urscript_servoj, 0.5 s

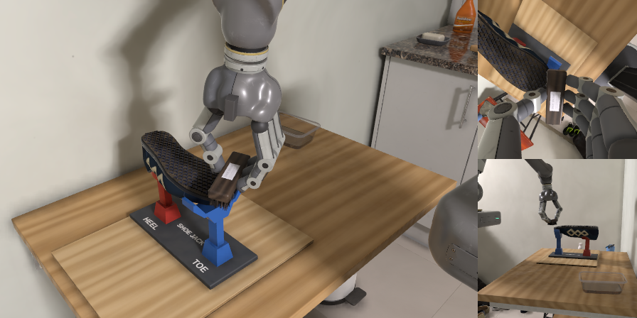R joints -50 12 -13 122 -15 46 171, 436 262 239, 14 0 -99, -80 -59 -11, 28, tips 0 -30 175, 30 22 178, 0 21 178, -30 21 178. Torso joints 782. Base. Camera -43 613 588, 70 -52 -49, -60 -80 -1
servoj([-0.8748, 0.2107, -0.2354, 2.1365, -0.2644, 0.7993, 2.9858])
rq_move(208)
set_thumb([0.000, -0.030, 0.175])
set_index([0.030, 0.022, 0.178])
set_middle([0.000, 0.021, 0.178])
set_ring([-0.030, 0.021, 0.178])
set_torso([0.782])
set_base([0.000, 0.000, 0.0000])

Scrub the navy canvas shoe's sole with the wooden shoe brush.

servoj([-0.9401, 0.3259, -0.3694, 2.0345, -0.1506, 0.7946, 2.8628])
rq_move(233)
set_thumb([0.000, -0.006, 0.167])
set_index([0.030, 0.009, 0.173])
set_middle([0.000, 0.007, 0.172])
set_ring([-0.030, 0.008, 0.173])
set_base([0.000, 0.000, -0.0003])
